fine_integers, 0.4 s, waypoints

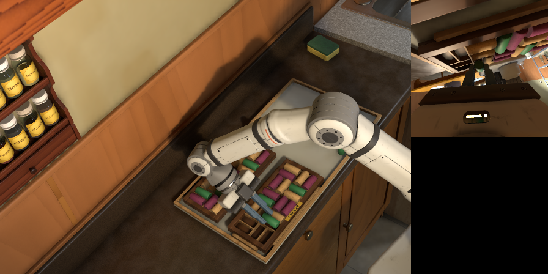R 429 275 963, -69 -22 -69, 11 -97 20, 21. Base. Camera -170 787 2174, 56 -36 -74, -66 -74 -14
42916,27527,96290,26967,368,-10978,2065,0,0,0

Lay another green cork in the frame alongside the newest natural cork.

42829,27563,95772,26938,507,-11025,1561,47,-4,4
